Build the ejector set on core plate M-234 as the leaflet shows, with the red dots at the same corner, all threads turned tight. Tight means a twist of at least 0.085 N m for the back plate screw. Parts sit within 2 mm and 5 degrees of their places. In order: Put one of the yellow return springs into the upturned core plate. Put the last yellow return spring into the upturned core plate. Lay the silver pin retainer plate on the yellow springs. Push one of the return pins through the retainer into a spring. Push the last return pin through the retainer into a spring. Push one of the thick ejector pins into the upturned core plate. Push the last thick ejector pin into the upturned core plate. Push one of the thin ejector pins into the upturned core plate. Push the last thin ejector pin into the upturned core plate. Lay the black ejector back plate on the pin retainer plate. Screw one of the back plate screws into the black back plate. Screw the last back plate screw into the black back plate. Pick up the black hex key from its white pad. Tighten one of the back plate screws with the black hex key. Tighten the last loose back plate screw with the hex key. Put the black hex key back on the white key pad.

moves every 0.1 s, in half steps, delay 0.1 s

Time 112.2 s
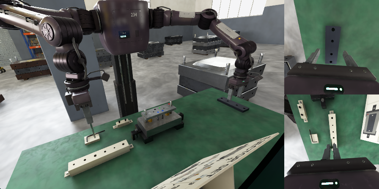C527 R448570349500600500543499409009e385478384 L636605430500600500407500462078e598493481

R580474556e561466478
R581474557e565468479
R581474557e568472481
R581476557e574470483
R580478556500500500500e579474486
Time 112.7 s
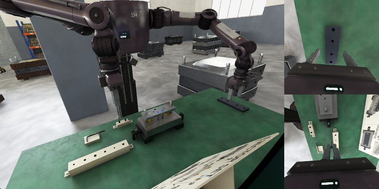C527 R471563364500600500542500409009e400470378 L636605430500600500407500462078e598493481

R581480557e584482490
R583480557e584486494
R581482557e590476503
R578486556e587476507
R573488551e581490508
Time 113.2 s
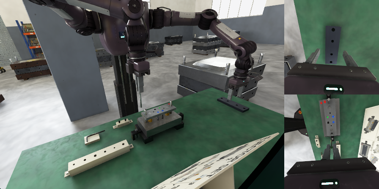C527 R495558380500600500543500409009e423463376 L636605430500600500407500462078e599493481

R559494543e567502507
R543500532e550506506
R526504519e536506505
R514504511
hold
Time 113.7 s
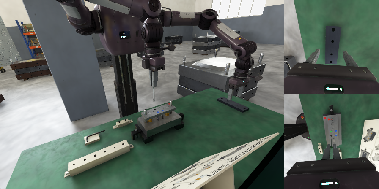C527 R508558388500600500542500409009e438462378 L636606430500600500407500462078e599493481

R498498502
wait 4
R496500501
hold
hold
R496498501
hold
hold
